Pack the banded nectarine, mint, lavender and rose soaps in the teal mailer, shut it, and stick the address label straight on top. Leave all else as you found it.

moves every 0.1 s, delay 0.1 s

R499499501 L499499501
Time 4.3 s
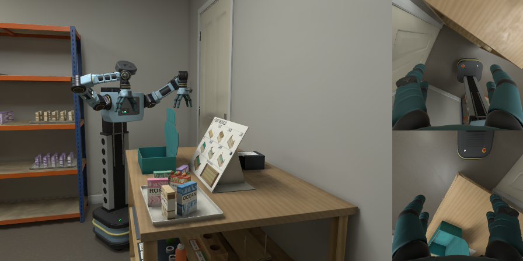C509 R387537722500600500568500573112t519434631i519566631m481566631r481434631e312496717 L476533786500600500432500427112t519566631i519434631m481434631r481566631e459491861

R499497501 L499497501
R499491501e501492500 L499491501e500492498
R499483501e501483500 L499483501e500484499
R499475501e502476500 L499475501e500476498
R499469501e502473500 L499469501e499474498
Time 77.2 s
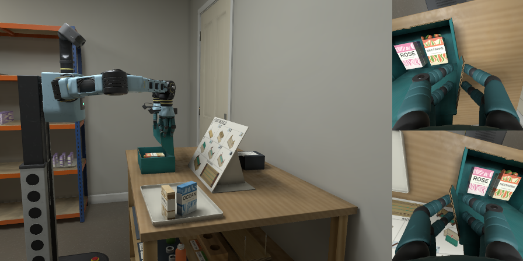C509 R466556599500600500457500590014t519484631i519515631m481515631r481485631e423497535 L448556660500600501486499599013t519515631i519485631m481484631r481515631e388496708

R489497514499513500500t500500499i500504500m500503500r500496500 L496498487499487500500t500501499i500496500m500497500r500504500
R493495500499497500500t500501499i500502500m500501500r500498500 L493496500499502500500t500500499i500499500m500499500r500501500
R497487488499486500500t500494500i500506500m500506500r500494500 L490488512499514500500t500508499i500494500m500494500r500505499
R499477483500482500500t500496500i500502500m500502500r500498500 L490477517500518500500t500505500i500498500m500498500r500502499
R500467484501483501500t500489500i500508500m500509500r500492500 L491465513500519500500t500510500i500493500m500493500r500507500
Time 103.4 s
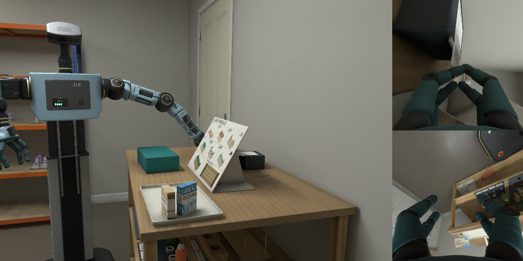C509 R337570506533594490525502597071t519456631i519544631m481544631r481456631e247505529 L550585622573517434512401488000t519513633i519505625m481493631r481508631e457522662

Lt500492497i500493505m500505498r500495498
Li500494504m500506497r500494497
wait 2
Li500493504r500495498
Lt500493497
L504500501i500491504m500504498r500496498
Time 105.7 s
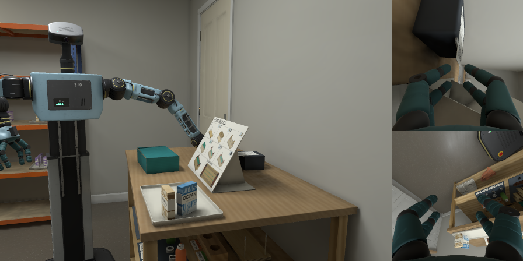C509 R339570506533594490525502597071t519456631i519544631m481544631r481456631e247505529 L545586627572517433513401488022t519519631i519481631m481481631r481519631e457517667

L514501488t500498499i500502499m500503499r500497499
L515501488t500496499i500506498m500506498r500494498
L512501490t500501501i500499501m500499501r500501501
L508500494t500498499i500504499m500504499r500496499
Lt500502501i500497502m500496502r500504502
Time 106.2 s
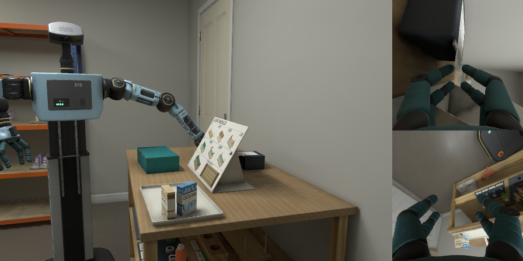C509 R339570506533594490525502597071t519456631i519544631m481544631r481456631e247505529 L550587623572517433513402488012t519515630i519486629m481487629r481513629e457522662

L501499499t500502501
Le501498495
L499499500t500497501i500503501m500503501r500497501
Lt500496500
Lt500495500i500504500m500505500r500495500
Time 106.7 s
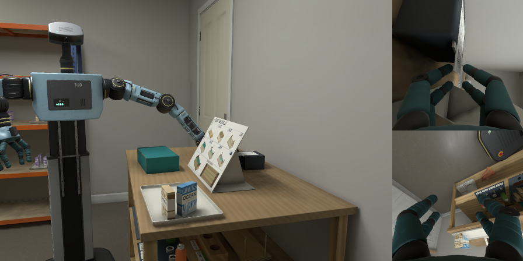C509 R339570506533594490525502597071t519456631i519544631m481544631r481456631e247505529 L552587622572517433513401488016t519516631i519484631m481484631r481516631e458523660

Lt500495500i500505500m500505500r500495500
Lt500495500i500505500m500505500r500495500
Lt500495500i500505500m500505500r500495500
Lt500495500i500505500m500505500r500495500
Lt500499499i500501499m500502499r500499499
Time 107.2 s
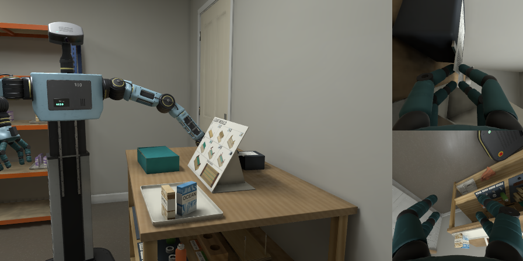C509 R339570506533594490525502597071t519456631i519544631m481544631r481456631e247505529 L552587622572517433513401488001t519509631i519491631m481492631r481509631e458523660

Lt500496498i500506497m500506497r500494497
Lt500491494i500514492m500514492r500486492
Lt500486492i500521488m500521488r500479488
hold
Lt500487494i500519489m500519489
hold
L498498501
L500491502
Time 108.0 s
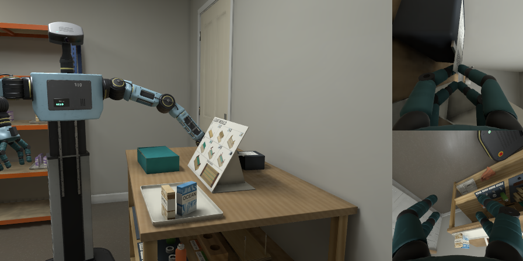C509 R339570506533594490525502597071t519456631i519544631m481544631r481456631e247505529 L552587622572517433512401488000t519506630i519495630m481495630r481506630e458523660

L502482502
L505471503
L507464504
L509459507
L508458512
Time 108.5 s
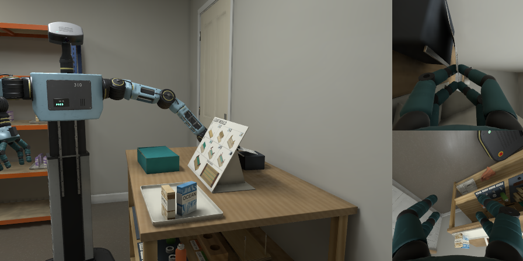C509 R338570506533594490525502597071t519456631i519544631m481544631r481456631e247505529 L554577623572517433513402488000t519506630i519495629m481495630r481506630e458517664

L506466531500500500500
L504478551
L502489566
L501494568
L500496558
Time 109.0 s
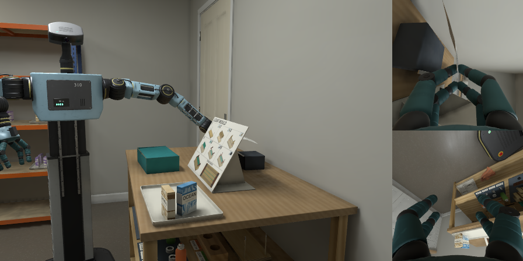C509 R338570506533594490525502597071t519456631i519544631m481544631r481456631e247505529 L556566641572518433513402488000t519506630i519495629m481495630r481506630e456510672

L499497544500500500500
L499498525
L499499511
hold
hold
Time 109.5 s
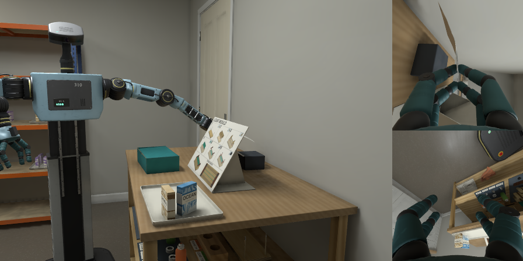C509 R339570506533594490525502597071t519456631i519544631m481544631r481456631e247505529 L557566656572518433513402488000t519506630i519495629m481495630r481506630e456515670

hold
B500500502
B501498506
B502496512
L498498500 B503493519
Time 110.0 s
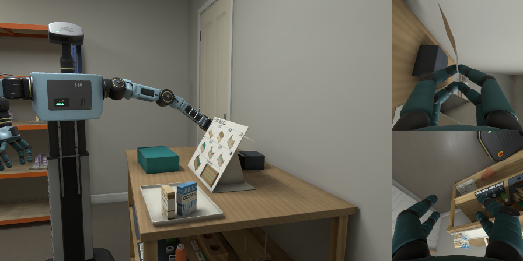C509 R340570506533594490524502597071t519456631i519544631m481544631r481456631e247505528 L556566658573518434513402488000t519506630i519495629m481495630r481506630e455516671

B504491526
B505489532
B505488538
B506486544
B508484550
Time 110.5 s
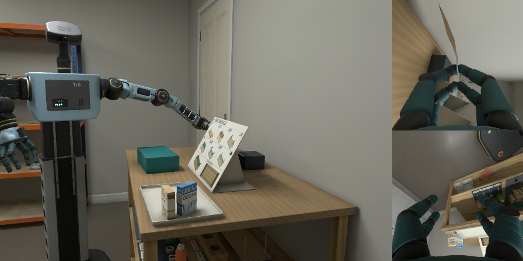C509 R350570502534594494513502599071t519456631i519544631m481544631r481456631e255505516 L548565678580518443515402490000t519506630i519495629m481495630r481506630e447515678

B509482555
B509481560
B510479565
B511477570
B512476573
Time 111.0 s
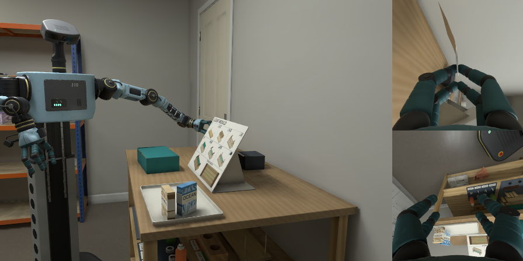C509 R370570498534594501491502600071t519456631i519544631m481544631r481456631e274505492 L526565713590518461516402493000t519506630i519495629m481495630r481506630e428515691

B512476577
B513475580
B513473583
B514473584
B514473586
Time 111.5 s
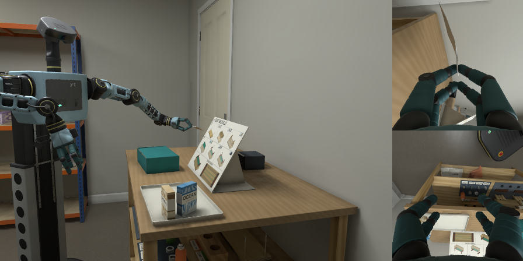C509 R398570501532594511463502593071t519456631i519544631m481544631r481456631e307505467 L485566751598518489518402498000t519506630i519495629m481495630r481506630e399515702

B515472587
B514471588
B514472587
B514473587
B515473586
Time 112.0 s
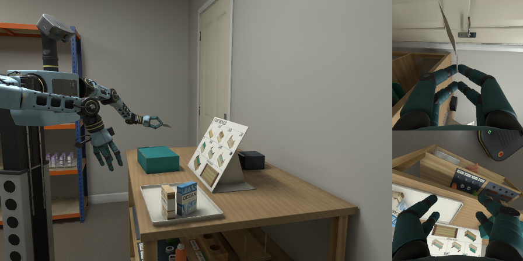C509 R427570512527594521435502576071t519456631i519544631m481544631r481456631e350505452 L430565777596518520517402504000t519506630i519495629m481495630r481506630e364515703

B514473585
B513473583
B513474581
B513475577
B512476574
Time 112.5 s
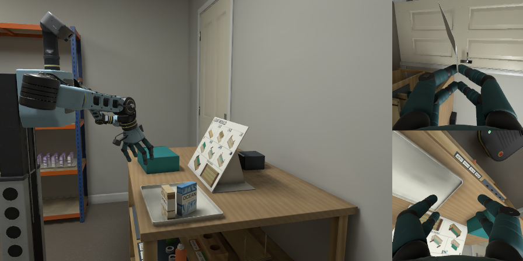C509 R450570531520594528415502553071t519456631i519544631m481544631r481456631e395505451 L373565785586518549515402509000t519506630i519495629m481495630r481506630e331515694

B511477570
B510479566
B509481561
B509482556
B508483551
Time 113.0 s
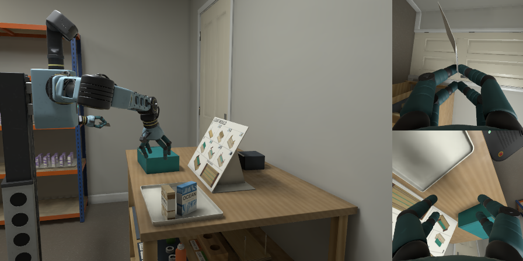C509 R463570551512594532405502531071t519456631i519544631m481544631r481456631e431505460 L327565778571518568513402512000t519506630i519495629m481495630r481506630e308515680

B507485545
B506487539
B505489533
B504491527
B503494521
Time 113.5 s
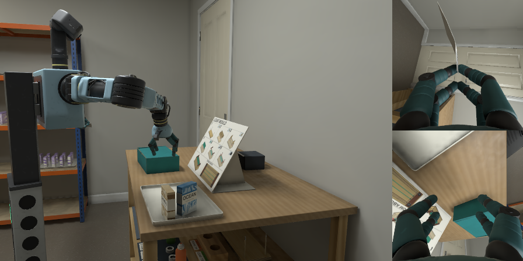C509 R468570564507594534401502516071t519456631i519544631m481544631r481456631e452505470 L300565768560518578511402514000t519506630i519495629m481495630r481506630e295515667

B502496514
B501498507
hold
hold
R500500499i500499500m500499500 L502499497500501500500
R501500503498498501500t500502500i500496500m500496500r500503500 L516502490500506499500
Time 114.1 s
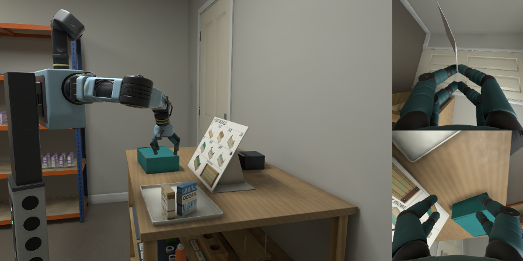C509 R469570568506594534401502513071t519456631i519544631m481544631r481456631e457505474 L294565766557518580510402515000t519506630i519495629m481495630r481506630e292515664

R502499508496496503500t500506500i500490500m500490500r500509500 L532504482499512497500
R503498513495494505500t500502500i500497500m500497500r500503500 L550507472498519496500
R503498516494492506500t500507499i500489499m500490499r500510499 L561507465498524495500
R502498517493492506500t500502500i500497500m500497500r500503500 L567505459498527495500
R501497517493492505500t500506499i500490499m500490499r500509499 L568503456498528495500
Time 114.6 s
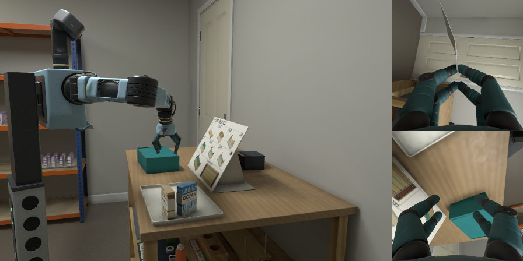C509 R470570572500596529400498506060t519460631i519537631m481537631r481462631e461505481 L309568758572517567509401514000t519506630i519495629m481495630r481506630e291512664

R501497516493492505500t500503500i500498500m500497500r500503500 L567500454498527495500
R500497516494492505500t500504500i500499500m500499500 L567498453498527495500
R500497516494492505500i500502500m500502500 L566495451499526496500
R500497516495493505500t500504500i500499500m500499500r500502500 L565494450499526496500
R499497515495493504500i500494499m500494499r500506499 L564493449500525497500
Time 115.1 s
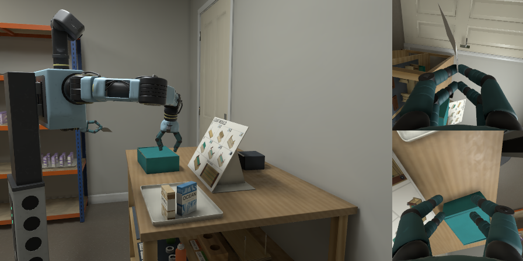C509 R470569579489598517401490495049t519467631i519532631m481532631r481468631e467505494 L340569738593512534508401514000t519506630i519495629m481495630r481506630e290510664

R498497515495493504500t500504500i500496500m500496500r500504500 L563492447500524497500
R498498515495493504500t500504499i500493499m500493499r500507499 L562491446500522498500
R497498516496494504500t500504500i500497500m500497500r500503500 L561490444500521498500
R497498516496494503500i500496500m500496500r500504500 L560490443501520499500
R497497516497494502500t500507499i500490498m500490498r500511498 L559489442501520499500
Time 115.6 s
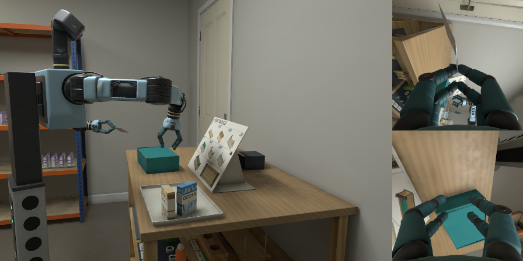C509 R469568587481598508403482485037t519472630i519526630m481526630r481474630e470505507 L368565716600508501508401511000t519506630i519495629m481495630r481506630e290508664

R496498516497494502500t500501500i500499500m500499500r500501500 L557489441501518500500
R496498516497494502500t500505499i500493499m500493499r500507499e500498526 L556490439501517500500
R496499516497494502500t500502501i500500501m500500501r500499501e499497527 L555491438501516501500
R496498517497494501500t500502500i500497500m500497500r500504500 L554492436501515502500
R495499518498495501500t500502501i500499501m500499501r500501501 L553493436501514503500
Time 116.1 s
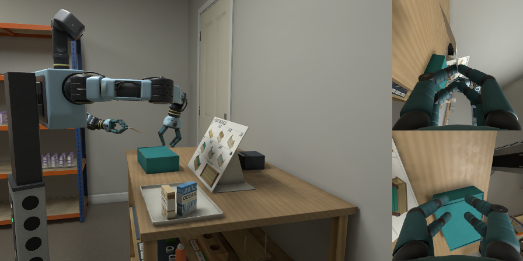C509 R468567594477597500405477477025t519478630i519519630m481519630r481480630e470504518 L393562690596508475510401508000t519506630i519495629m481495630r481506630e293509666

R495499519498495501500t500501500i500499500m500499500r500501500 L551495434501513504500
R495500519498496500500t500506499i500492498m500492498r500508498 L549497433501512504500e525510511
R495500520498495500500t500504501i500497501m500497501r500504501 L548499431501511504500e530509512
R495500521499496500500t500504501 L546502430502510505500e536511512
R495500522499496500500t500500501i500501501m500501501r500499501 L544505430501509506500e540512511
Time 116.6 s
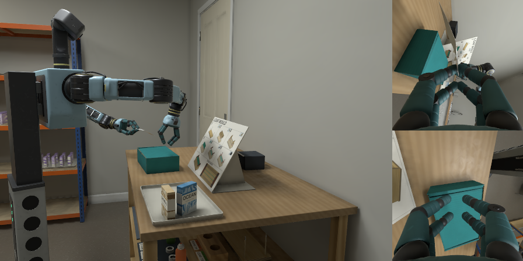C509 R466567603476597494408475471016t519482630i519515629m481515629r481485630e468505530 L416560662589513457516401504000t519506630i519495629m481495630r481506630e303513670

R495501522500496499500t500505498i500493498m500493498r500507498 L540508432501508506500e542513509
R496502521500496499500t500502500i500499500m500499500r500499500 L535510436500508506500
R496502519t500501500r500499500 L529511445500507505500
R497502516500498499500i500503501m500503501r500497501 L523510454500505505500
R497501511 L516509466500503504500
